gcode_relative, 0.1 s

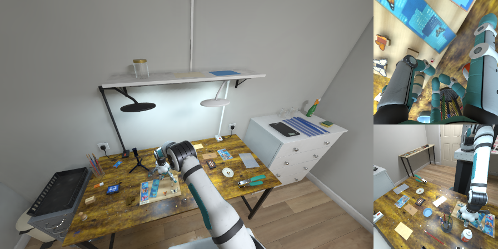R 657 241 47, 0 0 -100, 91 -41 0, 13, tips 0 -15 133, 109 -35 133, 8 12 132, -8 11 132, -109 -35 132. Base. Camera 31 172 943, 82 -15 -56, -18 -98 0

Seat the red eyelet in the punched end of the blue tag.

G91 G1 X-3.9 Y1.7 Z-7.2 A0.0 B0.0 C0.0 S13.9
